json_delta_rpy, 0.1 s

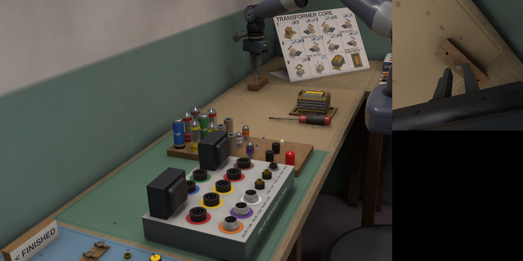R 652 -248 882, 1 0 -100, 87 -49 0, 22. Base. Camera 28 1426 1329, 45 -81 -37, -89 -46 -7

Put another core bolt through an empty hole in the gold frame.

{"arm": {"position": {"x": -0.3, "y": -0.1, "z": -6.7}}}
